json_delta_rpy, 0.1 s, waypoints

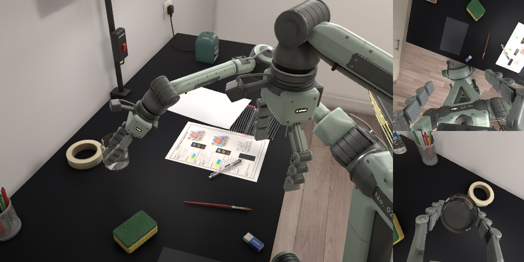R 692 -412 116, 62 -15 -77, -23 -97 0, 71. L 406 -41 349, 0 0 -100, 0 -100 0, 116. Camera 643 355 764, -19 -76 -62, -97 24 1

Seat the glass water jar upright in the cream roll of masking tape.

{"right": {"position": {"x": 48.9, "y": -61.3, "z": 0.5}, "rotation": {"roll": -0.1, "pitch": -0.5, "yaw": -3.6}, "grip": 0.48}, "left": {"position": {"x": -0.2, "y": 0.2, "z": 0.1}}}
